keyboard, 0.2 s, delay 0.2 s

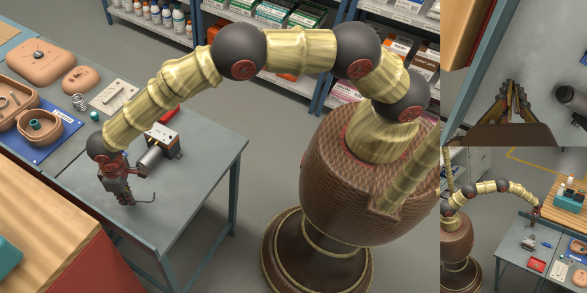R -290 980 507, 0 100 0, 3 0 100, 5. Base. Camera 1017, 0 81 58, 100 1 0

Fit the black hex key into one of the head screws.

> d3 r36 w22 e3 x5
